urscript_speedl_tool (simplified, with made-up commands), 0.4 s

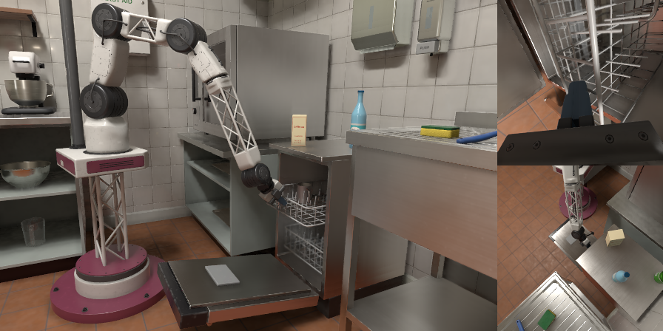R 154 453 1397, 64 70 31, 63 -71 30, 0. Camera 951, 0 20 98, 100 -1 0

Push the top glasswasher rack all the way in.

speedl(in_tool([0.000, 0.120, 0.127, -0.07, 0.00, 0.00]), a=5)
rq_move(255)
